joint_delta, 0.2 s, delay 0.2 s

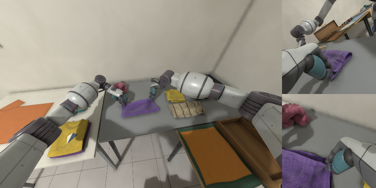R joints 89 50 -74 93 68 -63 53, 772 -206 836, -29 29 -91, 95 -3 -31, 0, tips 21 49 154, 29 65 155, 6 60 153. L joints 84 23 -58 59 115 -90 -92, 757 38 832, -17 -33 -93, 44 82 -37, 0, tips 19 -49 154, 30 -62 155, 6 -62 154. Torso joints 451. Base. Head -10 42. Camera 213 -15 1414, 73 -13 -67, -17 -98 0

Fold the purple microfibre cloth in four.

R500500500500500500500528t501486499i500517499m500522501 L500500500499500499499529t503516500i499479499m501480500 B500500500 E500500
